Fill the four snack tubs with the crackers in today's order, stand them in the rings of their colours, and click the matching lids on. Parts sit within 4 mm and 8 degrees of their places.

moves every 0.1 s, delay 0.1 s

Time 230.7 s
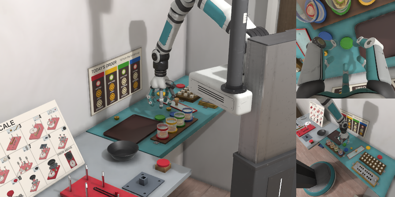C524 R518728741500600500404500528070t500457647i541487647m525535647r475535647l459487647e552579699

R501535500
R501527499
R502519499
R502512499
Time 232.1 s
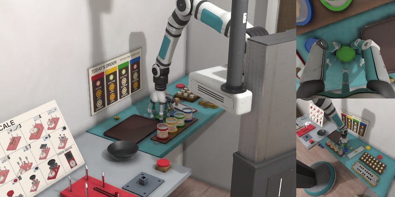C524 R518743742500600500404500528053t500465647i532489647m520528647r480528647l467489647e549591702

Rt500501500
Rt500503500i495502499m497496499r503496499l505502499
Rt500504499i493503498m496494498r505494498l507503498
hold
Ri494502498
Rl506502498
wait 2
R501491499
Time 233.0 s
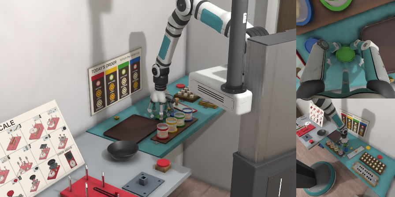C524 R518743742500600500404500528050t500467647i531490647m519527647r481527646l468490646e549591702

R502481499
R504469497500498501500
R507463494500494501500
R515463487500491500500
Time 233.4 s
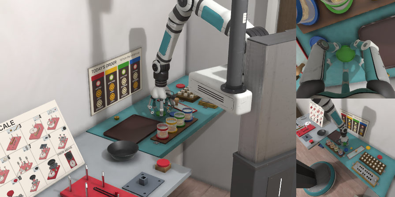C524 R519733741499600500403499525050t500467647i531490647m519527647r481527646l468490646e552580700

R523468478500489499500
R529478472500489500500
R532488468500489500500
R532494468499491500500
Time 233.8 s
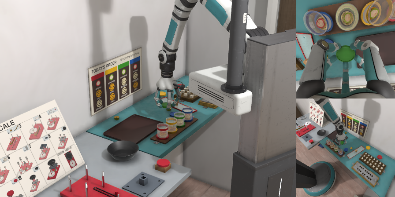C524 R527722732499600500401499512050t500467647i531490647m519527647r481527646l468490646e556568695

R529497471499493500500
R522499479
R515499486500499499500
R509499492
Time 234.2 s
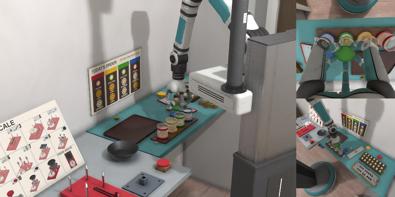C524 R539721720499600500400499501050t500467647i531490647m519527647r481527646l468490646e560562692

hold
hold
hold
hold
